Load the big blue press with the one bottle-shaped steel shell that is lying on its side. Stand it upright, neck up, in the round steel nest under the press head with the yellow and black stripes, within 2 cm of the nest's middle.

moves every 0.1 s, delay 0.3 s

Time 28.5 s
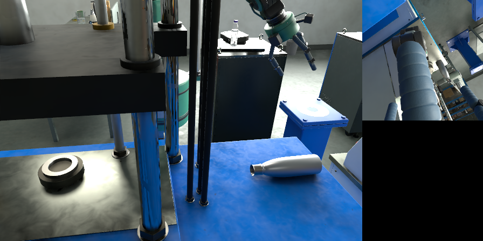C529 R610578491559581503476514596128e493459575

hold
R499505496498501502500
R497513488496502504500
R495522481493503507500
R493528477491505510500
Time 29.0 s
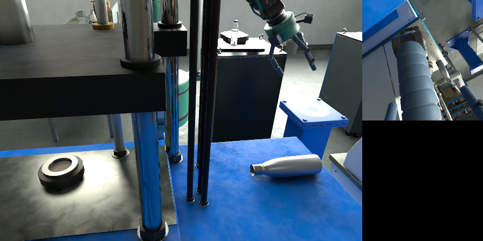C529 R610578491559581503476514596128e493459575

R492532476489506511500
R492535475487507512500
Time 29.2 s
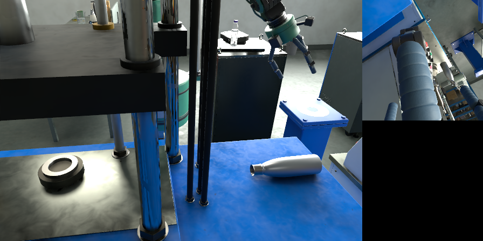C529 R609581488556583499477517596128e494460574

R492537476487507512500
R492537478487507511500
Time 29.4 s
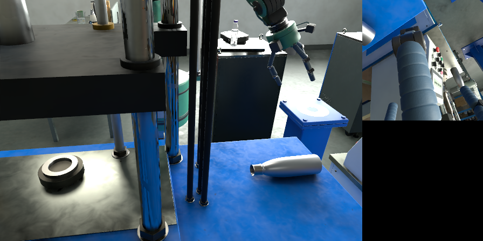C529 R608586484551586493478520595128e496460572

R492537479488506511500
R492536479488506510500
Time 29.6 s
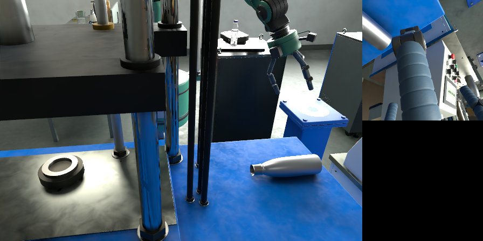C529 R606595477541589481481528594128e500462570

R494538479488506509500
R492543479488507509500
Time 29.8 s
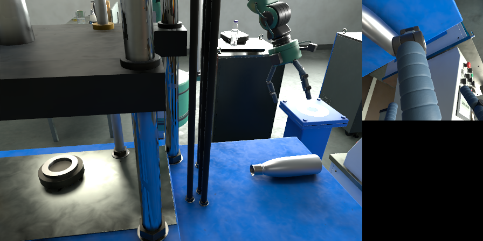C529 R604603473533590472483535592128e504463568

R492544478488507508500
R494540480489506507500
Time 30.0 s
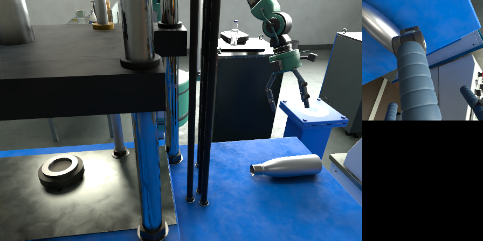C529 R603611468526590464484541590128e509466565

R495534482491505505500
R497528484493504503500
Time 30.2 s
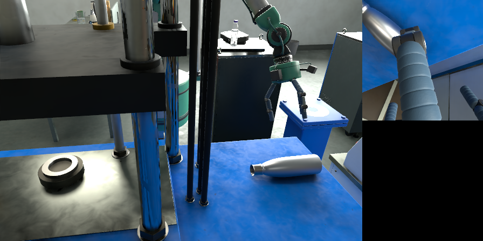C529 R601620464518588456485547587128e514470562

R498524486495503502500
R499517491
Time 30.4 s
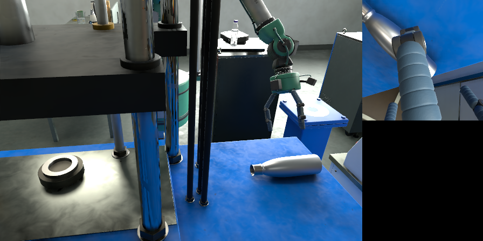C529 R600629460512586450486552585128e519477559

Re496517504
Re495510505
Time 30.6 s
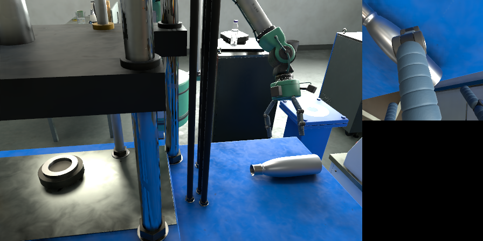C529 R600634456509584446487554583128e520486559

R500500501499500500500
hold
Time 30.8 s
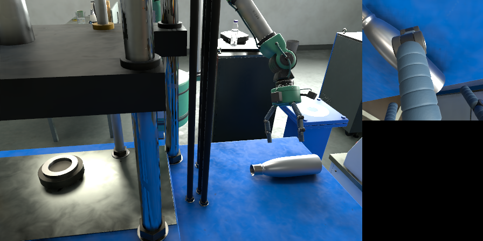C529 R600637455508583445488555582128e520493559

R499500500
hold
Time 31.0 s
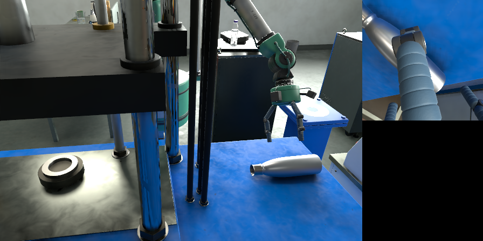C529 R599637455508583445488556582128e519494560

hold
R501506494
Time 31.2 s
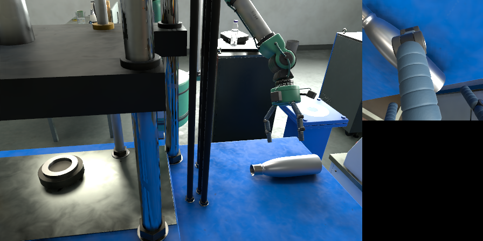C529 R600637455508583445488556582128e518495561

R502514487
R503520484
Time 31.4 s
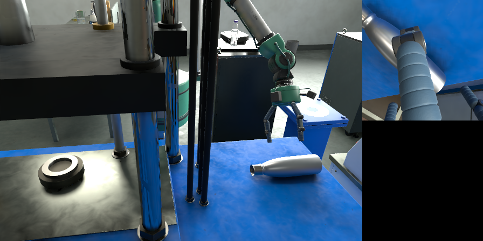C529 R599637455508583445488556582128e518495560

R503519484
R502519485
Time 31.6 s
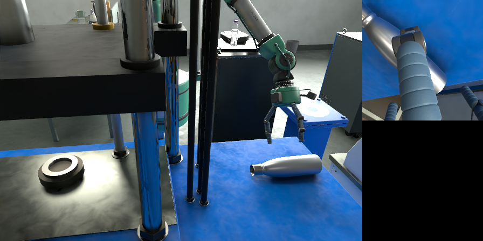C529 R600638454508583444488556582128e519495560

R501520486
R501516489
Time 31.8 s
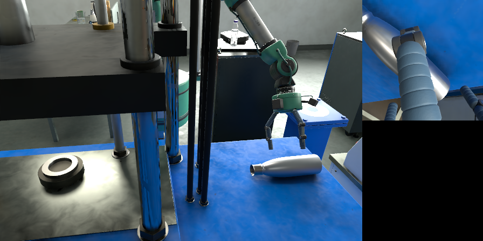C529 R600643450508583445487556582128e521498557

R502513491
R502509493
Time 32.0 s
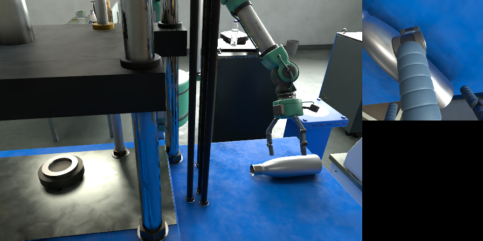C529 R601647446508583445487556582128e523502554

R501507495
R500504496
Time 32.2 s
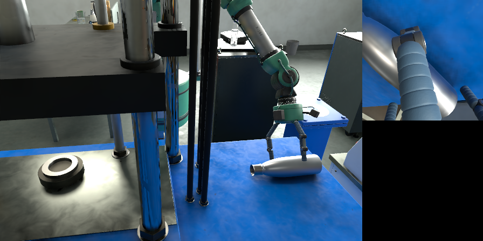C529 R601650445508583445488556582128e524505551

R500504497
hold
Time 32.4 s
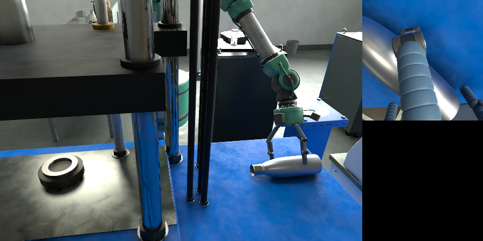C529 R602652443508583445488556582128e525507550

hold
hold
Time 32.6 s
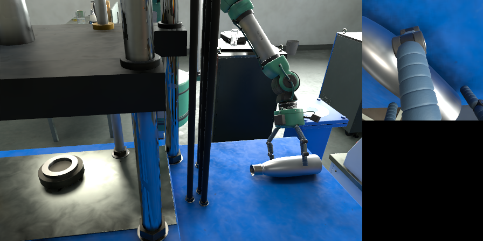C529 R602654442508583445488556582128e526508549

R500499500500500500460
R500499500500500500460
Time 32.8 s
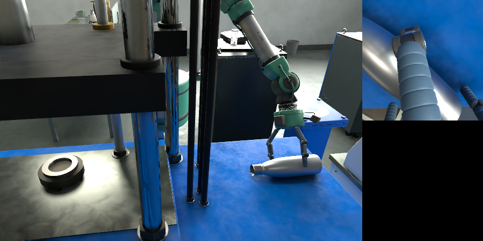C529 R602654442508583445487556582128e526509549

R500500500500500500460
R500500500500500500460
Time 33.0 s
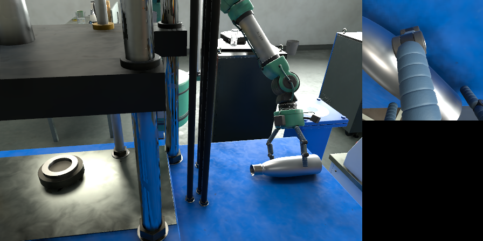C529 R602654442508583445488556582128e526509549

R500500500500500500469
R499502500
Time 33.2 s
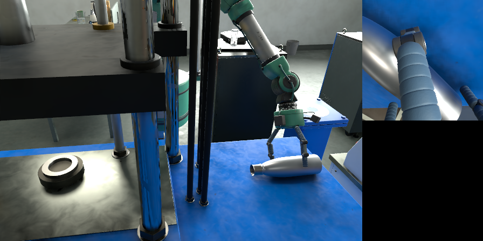C529 R602654442508583445488556582121e526508549

hold
hold
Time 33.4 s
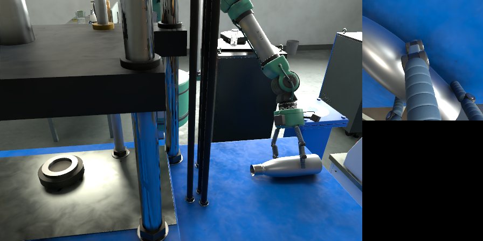C529 R602654442509583445488556582097e526508549

R499494501500500500505
R498485502
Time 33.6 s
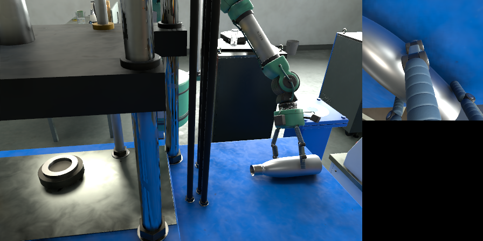C529 R602654442508583445488556582096e526508549

R496476504500498500500
R494473507501496500500
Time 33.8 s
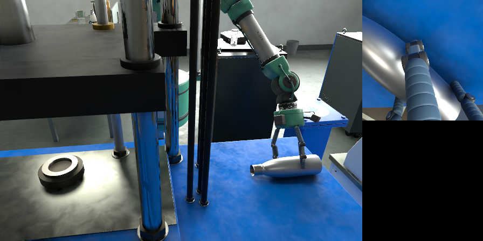C529 R602654442508583444488556582096e526508549

R493471508501493500500
R492473510501491500500
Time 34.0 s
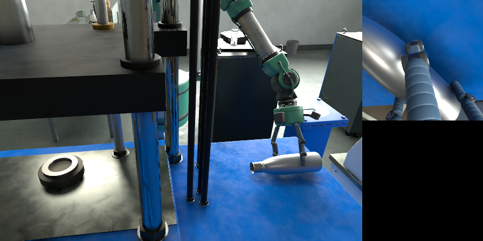C529 R601651442509583444488556582096e525507550

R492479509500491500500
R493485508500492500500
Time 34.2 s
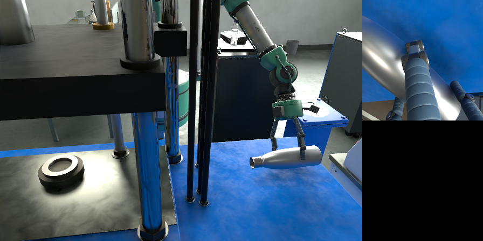C529 R600646444511583445485556581096e522502552

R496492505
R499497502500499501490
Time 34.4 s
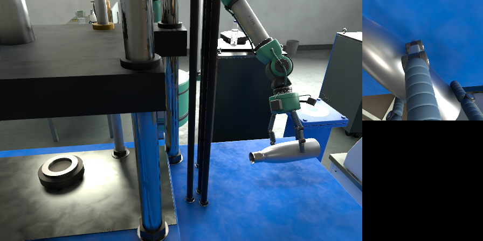C529 R598639446515583446479556580097e518497555

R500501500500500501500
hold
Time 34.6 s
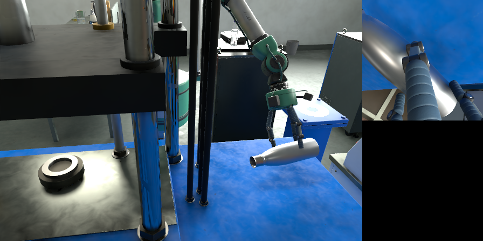C529 R597636448518583447474556579092e515493557

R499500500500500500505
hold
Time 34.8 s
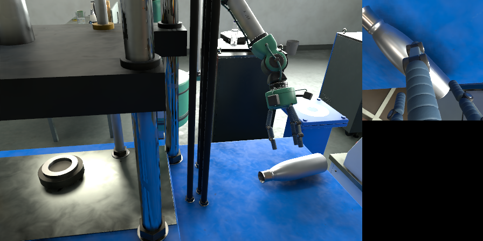C529 R597636448518583447474556579092e514493557

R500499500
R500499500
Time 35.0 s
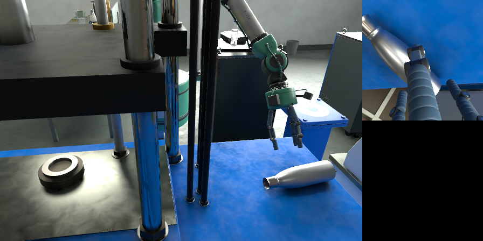C529 R597636448518583447474556579083e515493557

hold
hold
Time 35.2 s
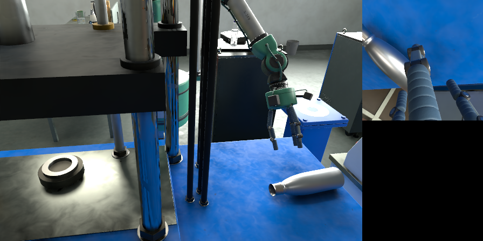C529 R597636448518583447474556579083e515493557

hold
hold
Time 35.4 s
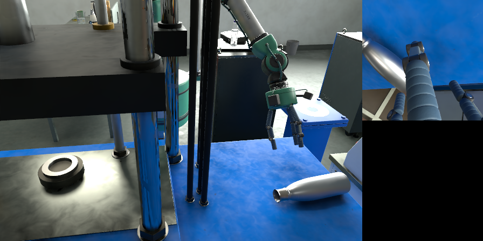C529 R597636448518583447474556579093e515493557

hold
hold
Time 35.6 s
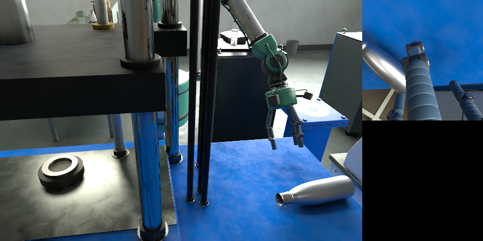C529 R597636448518583447474556579093e515493557

hold
hold
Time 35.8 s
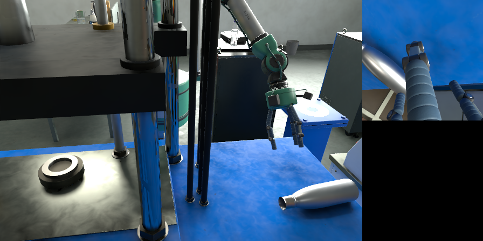C529 R597636448518583447474556579093e515493557

hold
hold
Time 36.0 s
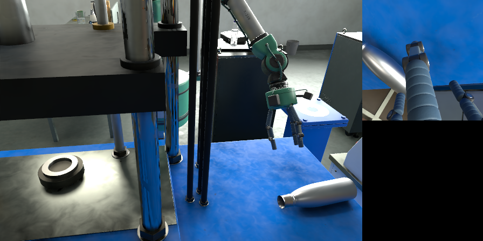C529 R597636448518583447474556579093e515493557

hold
hold
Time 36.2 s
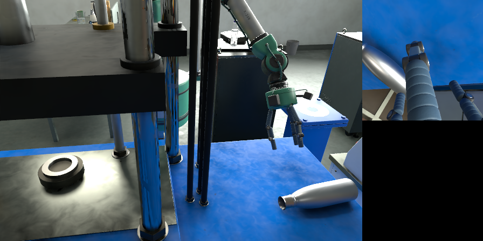C529 R597636448518583447474556579093e515493557

hold
hold
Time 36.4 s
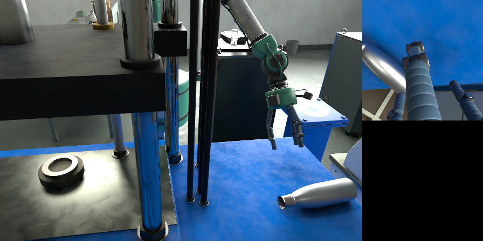C529 R597636448518583447474556579093e515493557

hold
hold
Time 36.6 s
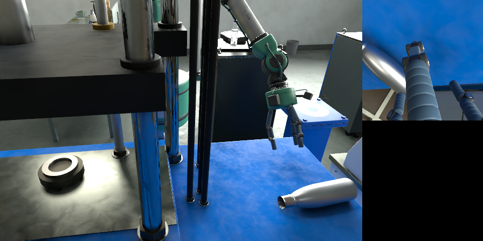C529 R597636448518583447474556579093e515493557

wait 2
R501499499
R501498498
R502498496
R502497495
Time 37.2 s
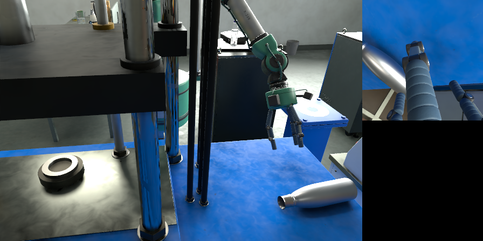C529 R597636448518583447474556579093e515493557

R504497494501501500500
R504496493
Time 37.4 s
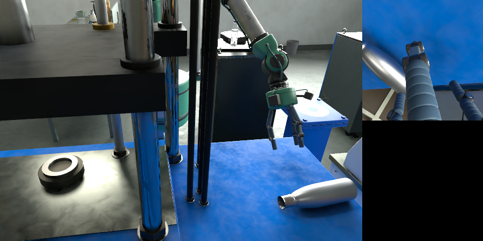C529 R597636448518583447474556579093e515493557

R505496491
R505495490
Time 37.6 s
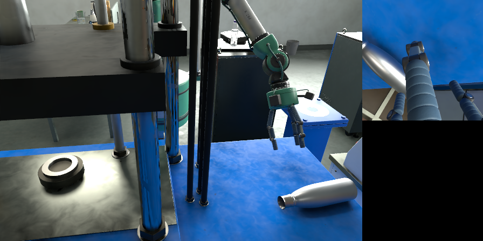C529 R597635446518583447474556579093e515493556

R506495489500501501500
R507496488501501501500
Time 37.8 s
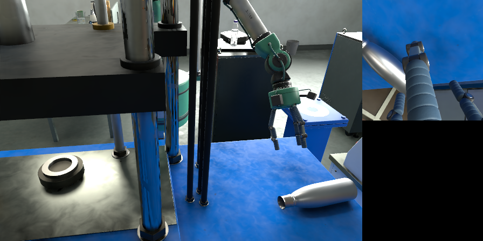C529 R598635445517583448474555579093e516492555

R507496488501501500500
R506497487501501500500
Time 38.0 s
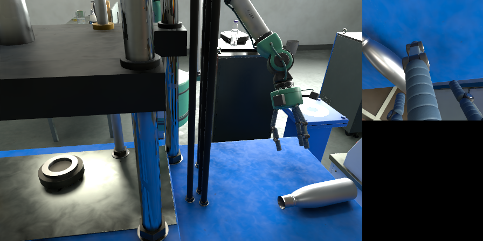C529 R599633443517583448475555579093e517493554

R507497486
R508498486501501500500
